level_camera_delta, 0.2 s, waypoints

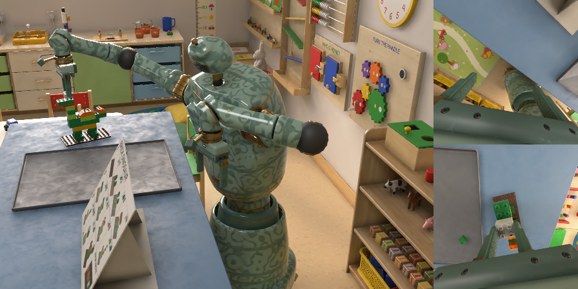R -607 677 1932, 0 100 -1, -50 1 87, 31. L -19 729 1322, 0 100 0, -58 0 82, 110. Base. Camera 893, 0 43 90, 100 0 0

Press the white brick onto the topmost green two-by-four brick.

R500505500500501500490 L500500500 B500500500
